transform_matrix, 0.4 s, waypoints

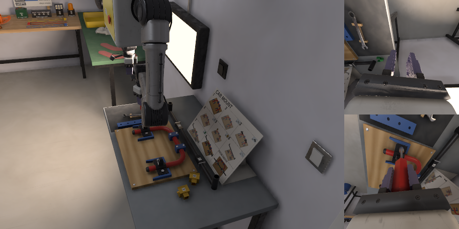R 55 -25 202, 1 1 -100, 88 48 1, 29. L 62 321 207, 0 -1 -100, 26 96 -1, 28. Base. Camera -266 -1189 993, 31 75 -58, 94 -35 6
right matrix: -0.476 0.879 0.006 0.055 0.879 0.476 0.007 -0.025 0.003 0.008 -1.000 0.202; gripper: 0.029
left matrix: -0.965 0.263 -0.001 0.062 0.263 0.965 -0.005 0.321 0.000 -0.005 -1.000 0.207; gripper: 0.028
base: 0.000 0.000 0.000

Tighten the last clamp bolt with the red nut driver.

right matrix: -0.986 0.169 0.001 0.056 0.169 0.986 0.009 -0.023 0.000 0.009 -1.000 0.203; gripper: 0.000
